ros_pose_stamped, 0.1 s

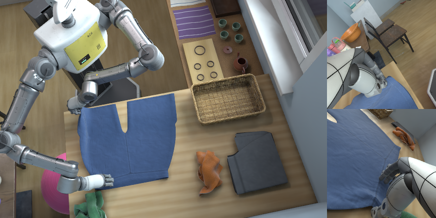R 603 -439 22, 1 2 -100, 60 80 3, 67, tips 12 9 134, 25 93 135, 7 93 135, -11 93 131. L 242 -244 93, -1 -1 -100, 61 79 -1, 0, tips 19 -50 131, 18 -63 135, 5 -57 133, -11 -55 131. Base. Camera 1029 -346 1534, -28 26 -92, 74 67 -4
right_pose: {position: {x: 0.6033, y: -0.4389, z: 0.0218}, orientation: {x: 0.319, y: 0.948, z: 0.014, w: 0.002}}
right_gripper: {position: 0.0673}
right_thumb: {thumb_x: 0.0118, thumb_y: 0.0091, thumb_z: 0.1337}
right_index: {index_x: 0.0246, index_y: 0.0926, index_z: 0.1354}
right_middle: {middle_x: 0.0066, middle_y: 0.0926, middle_z: 0.1354}
right_ring: {ring_x: -0.0112, ring_y: 0.0928, ring_z: 0.1312}
left_pose: {position: {x: 0.2418, y: -0.2436, z: 0.0930}, orientation: {x: -0.320, y: -0.947, z: 0.007, w: 0.002}}
left_gripper: {position: 0.0000}
left_thumb: {thumb_x: 0.0187, thumb_y: -0.0498, thumb_z: 0.1311}
left_index: {index_x: 0.0184, index_y: -0.0625, index_z: 0.1355}
left_middle: {middle_x: 0.0049, middle_y: -0.0573, middle_z: 0.1334}
left_ring: {ring_x: -0.0110, ring_y: -0.0547, ring_z: 0.1311}
base: {forward: 0.0000, left: 0.0000, turn_left: 0.000}

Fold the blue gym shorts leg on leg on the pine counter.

right_pose: {position: {x: 0.6032, y: -0.4388, z: 0.0176}, orientation: {x: 0.319, y: 0.948, z: 0.014, w: 0.002}}
right_gripper: {position: 0.0670}
right_thumb: {thumb_x: 0.0116, thumb_y: 0.0096, thumb_z: 0.1343}
right_index: {index_x: 0.0245, index_y: 0.0926, index_z: 0.1354}
right_middle: {middle_x: 0.0067, middle_y: 0.0928, middle_z: 0.1354}
right_ring: {ring_x: -0.0112, ring_y: 0.0930, ring_z: 0.1312}
left_pose: {position: {x: 0.2418, y: -0.2435, z: 0.0931}, orientation: {x: -0.320, y: -0.947, z: 0.007, w: 0.002}}
left_thumb: {thumb_x: 0.0206, thumb_y: -0.0744, thumb_z: 0.1179}
left_index: {index_x: 0.0216, index_y: -0.0393, index_z: 0.1256}
left_middle: {middle_x: 0.0056, middle_y: -0.0514, middle_z: 0.1301}
left_ring: {ring_x: -0.0110, ring_y: -0.0546, ring_z: 0.1311}
